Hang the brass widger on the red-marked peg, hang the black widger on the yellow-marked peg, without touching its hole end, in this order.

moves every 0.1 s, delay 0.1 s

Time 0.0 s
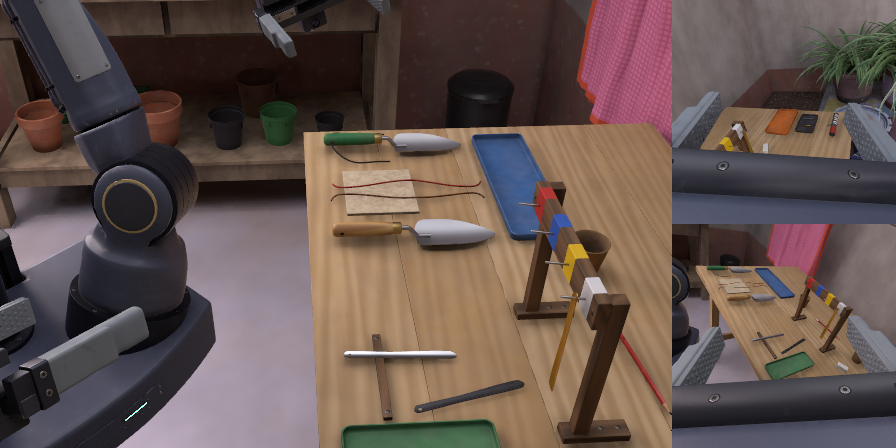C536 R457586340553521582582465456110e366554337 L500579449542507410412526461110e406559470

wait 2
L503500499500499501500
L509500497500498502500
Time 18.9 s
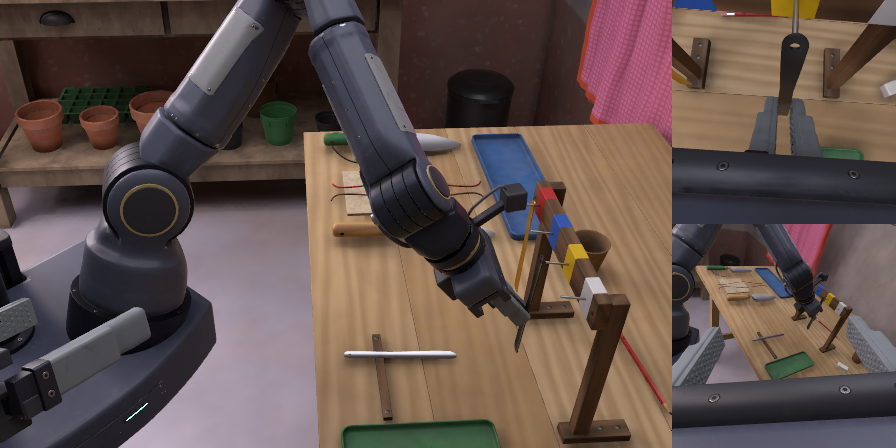C536 R457586340553521582583465456110e366554338 L557658417564577505506501400011e489570472

hold
L500500500
L503501500499500500500
L505500501
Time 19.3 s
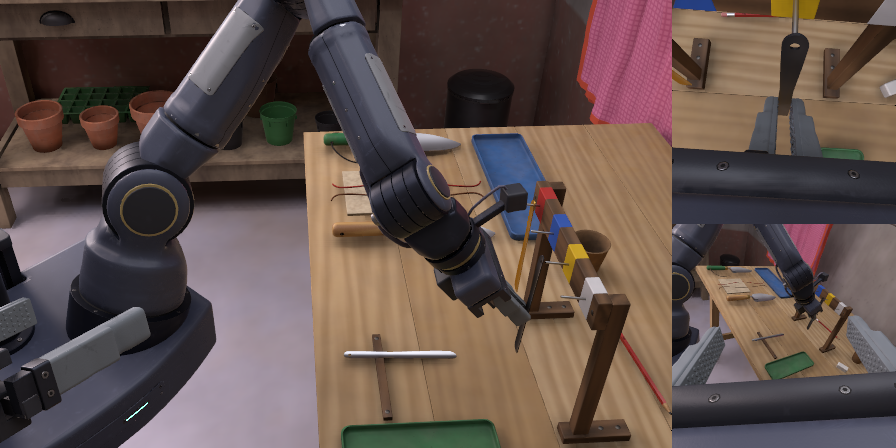C536 R457586340553521582583465456110e366554338 L557658417564577505506501400011e489570472

L505500501500500500500
L507500501
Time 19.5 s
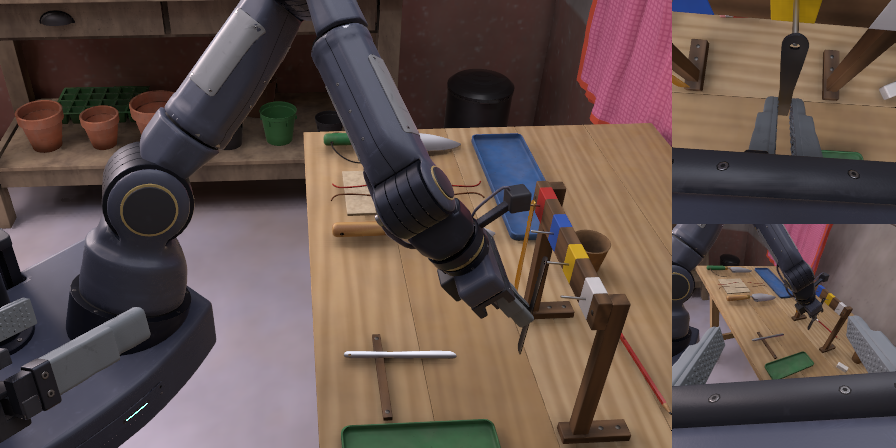C536 R457586340553521582583465456110e366554338 L559659417564577504506500400011e490571472

L509501501
L508501501
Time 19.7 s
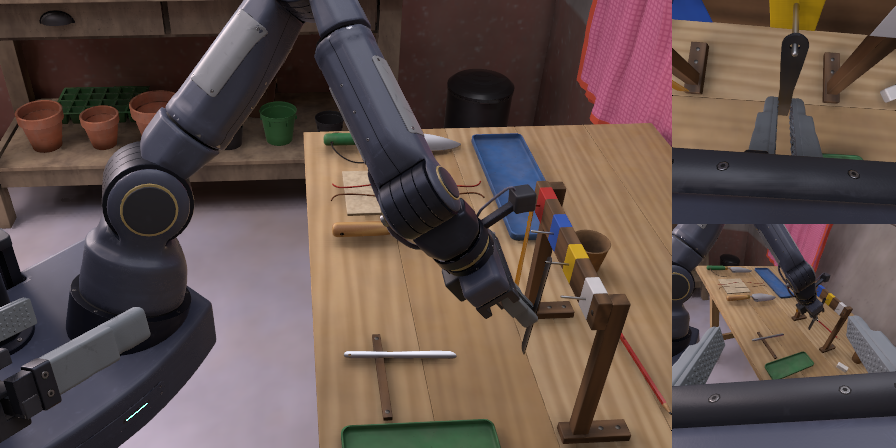C536 R457586340553521582583465456110e366554338 L560659417564577504506501400011e491571472

L505500501
L502500500
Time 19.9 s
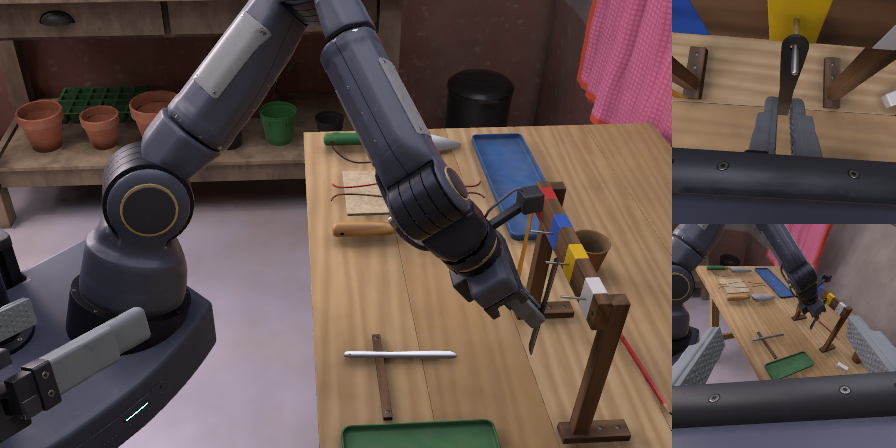C536 R457586340553521582583465456110e366554338 L562659417564577504506501400011e492572472

hold
hold
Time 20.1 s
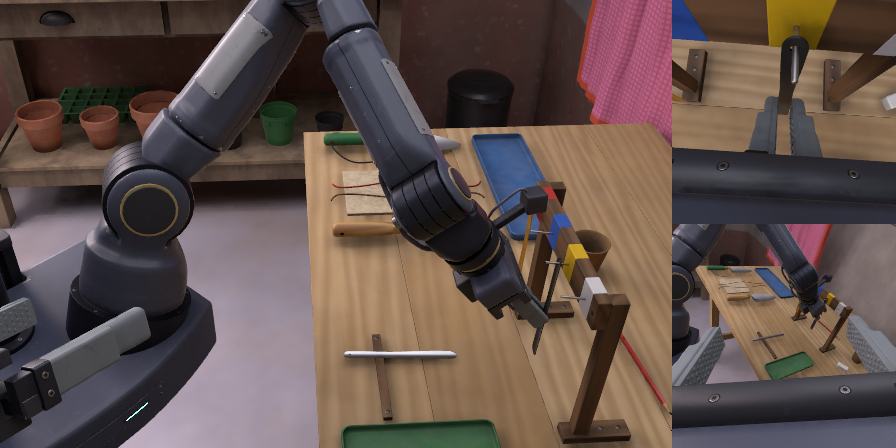C536 R457586340553521582583465456110e366554338 L563660417564577504506501400011e492573472

L499499501500500500520
hold
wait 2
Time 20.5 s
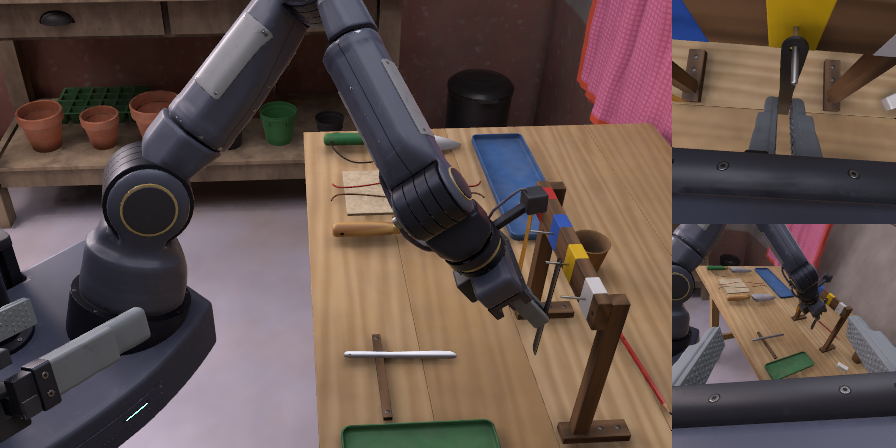C536 R457586340553521582583465456110e366554338 L563660417564577504506501400011e492573472

hold
hold
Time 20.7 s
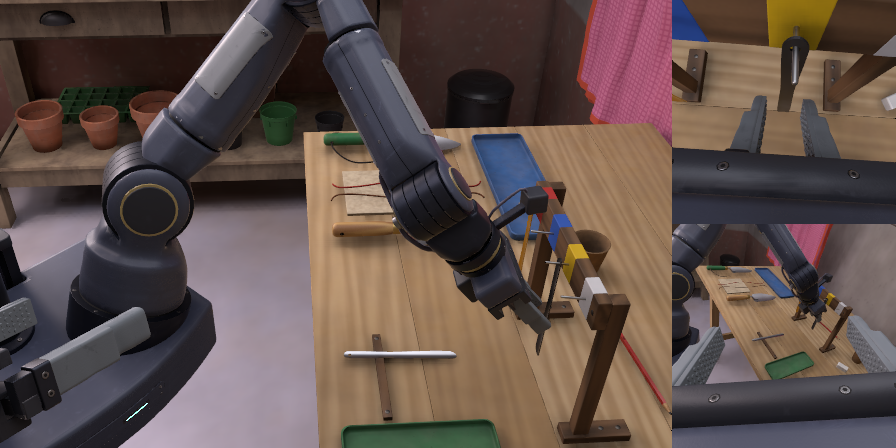C536 R457586340553521582583465456110e366554338 L563660417564577504506501400031e492573472

L498499500
L493497500
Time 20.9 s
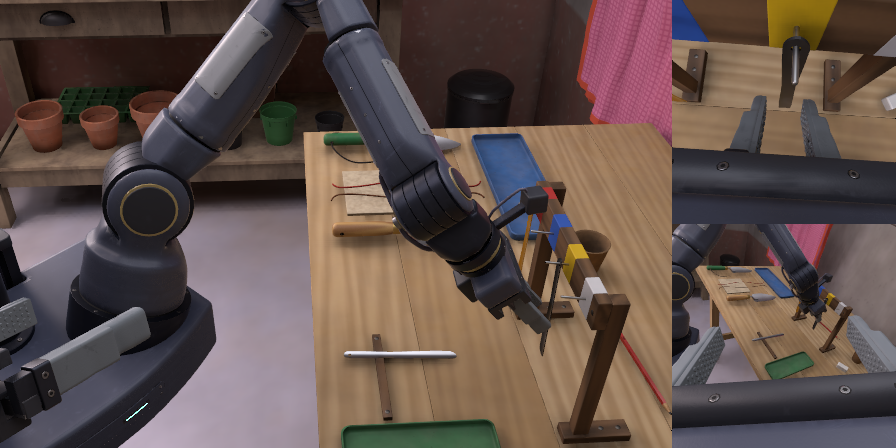C536 R457586340553521582583465456110e366554338 L563660417564577504506501400031e492573472

L486494500500500500507
L477487499500500499500
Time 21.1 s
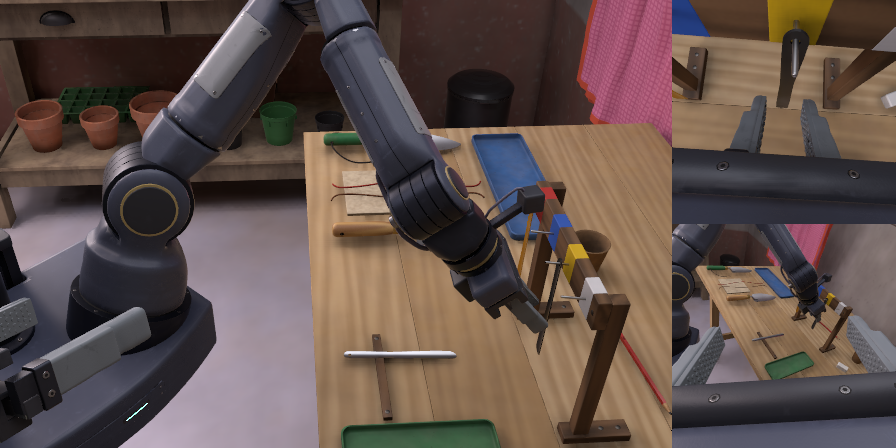C536 R457586340553521582583465456110e366554338 L561659417564577504506501400031e491572472

L471480499500500498540
L472469499500500496540
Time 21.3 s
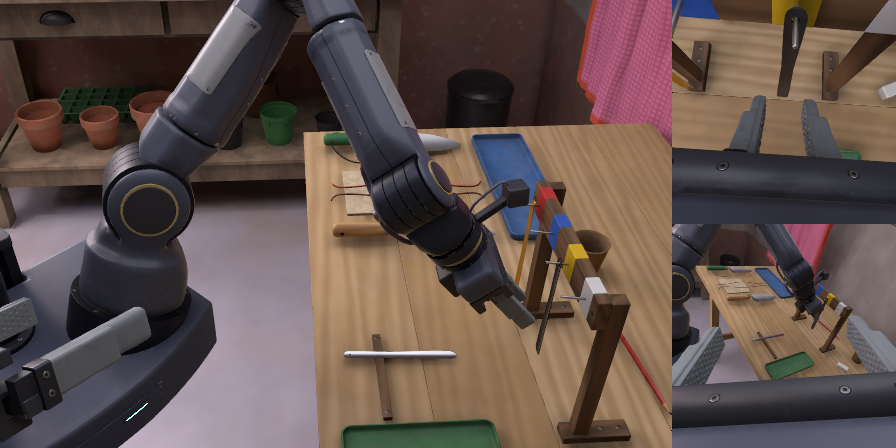C536 R457586340553521582583465456110e366554338 L556656417564576504506501400039e488569472

L476461499500500494540
L481460499500500493539
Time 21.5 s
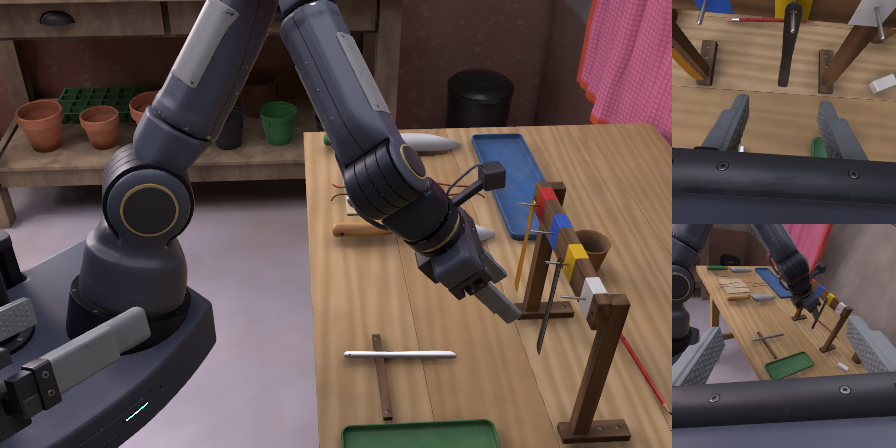C536 R457586340553521582583465456110e366554338 L550648416567574504506501400068e480564471

L484465500501500494535
L488473500501500495500
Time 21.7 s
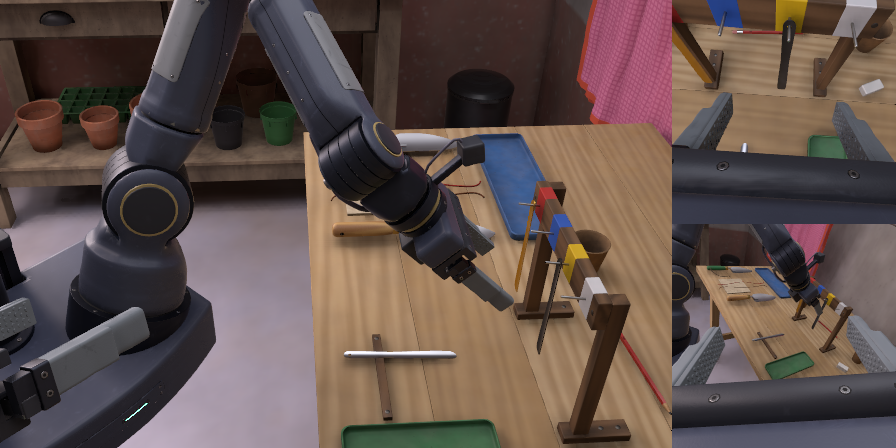C536 R457586340553521582583465456110e366554337 L547640416571570505506501400097e471558469

L492482500500500497500
L496491500
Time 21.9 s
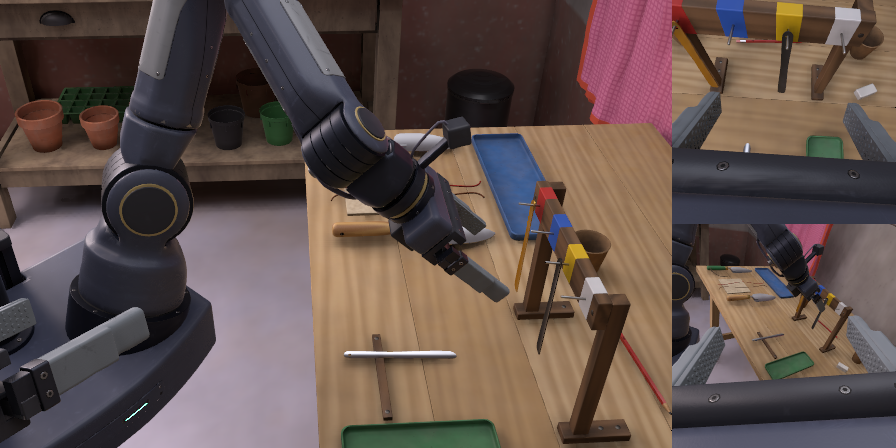C536 R457586340553521582583465456110e366554337 L544635416573568505506501400110e464555468

hold
hold
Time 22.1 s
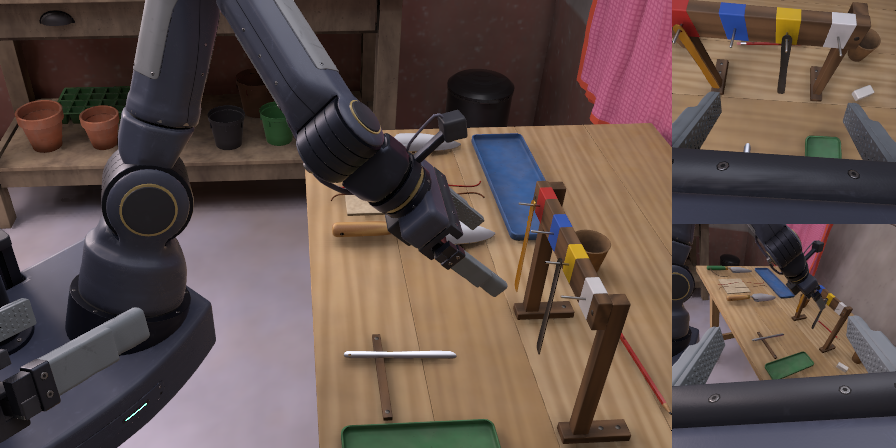C536 R457586340553521582583465456110e366554337 L544634416574568505506501400110e461554467

hold
hold
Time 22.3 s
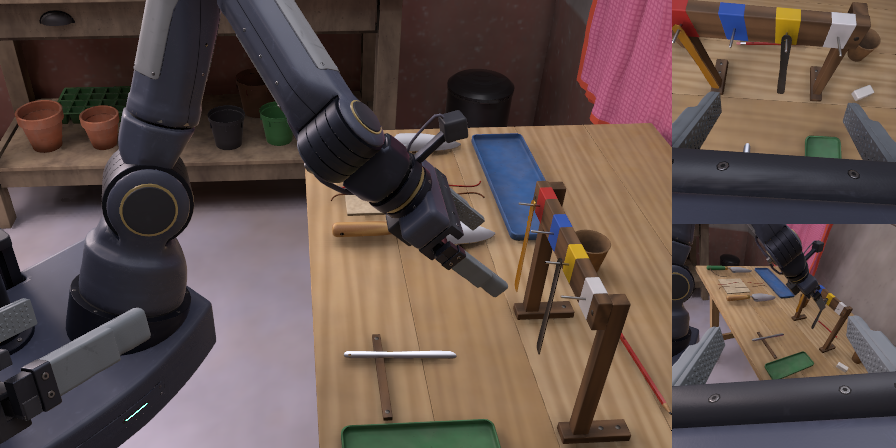C536 R457586340553521582583465456110e366554337 L544634416574568505506501400110e461554467

hold
hold
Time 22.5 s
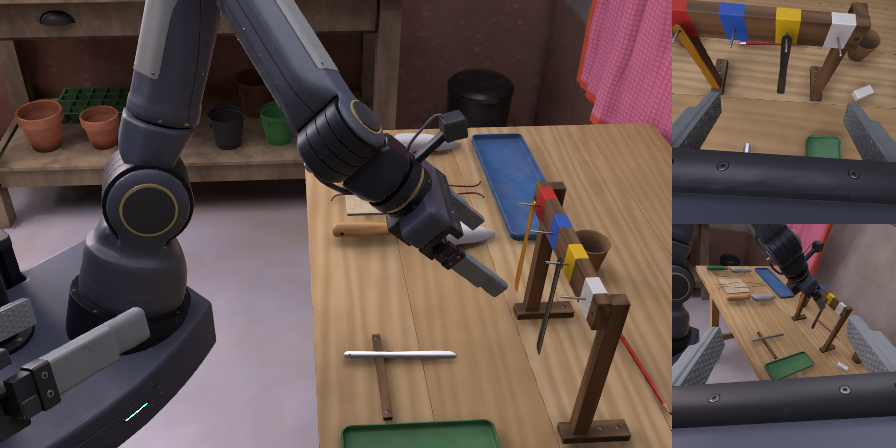C536 R457586340553521582583465456110e366554337 L544634416574568505506501400110e461554467

hold
hold
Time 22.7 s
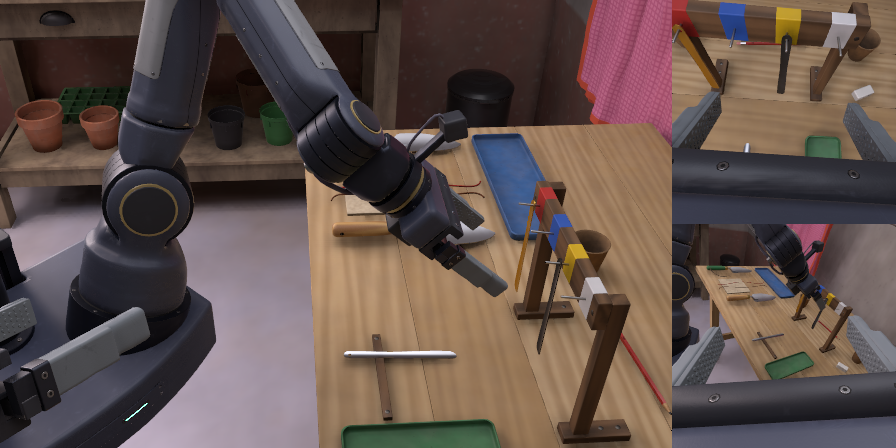C536 R457586340553521582583465456110e366554337 L544634416574568505506501400110e461554467

hold
hold
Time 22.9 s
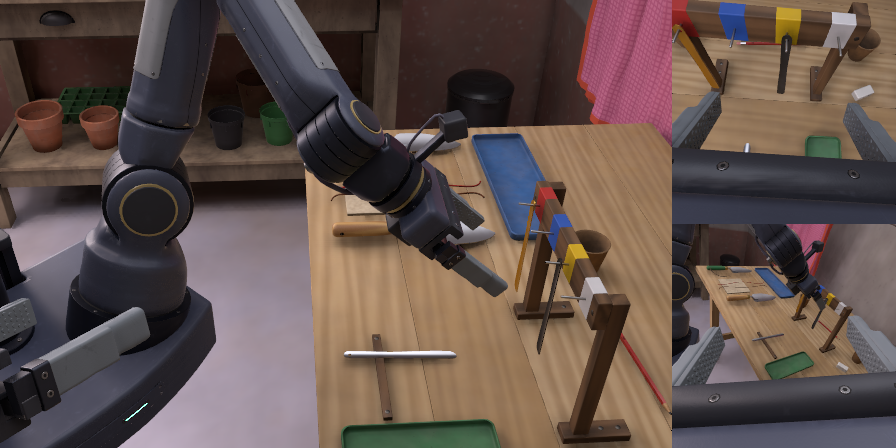C536 R457586340553521582583465456110e366554337 L544634416574568505506501400110e461554467

done
